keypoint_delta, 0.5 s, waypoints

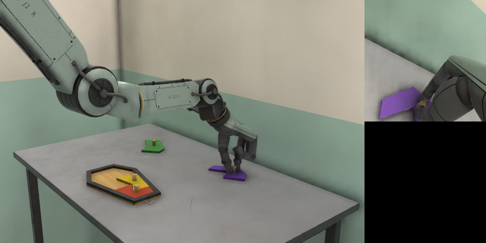R 152 456 1149, 0 100 1, 90 -1 44, 2, tips 19 37 149, 22 65 151, 8 52 89, -13 48 79. Camera 483, 0 27 96, 100 0 0

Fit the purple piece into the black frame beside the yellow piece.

R499492501500500498492500495t501513496i501493496m500499492r500500493
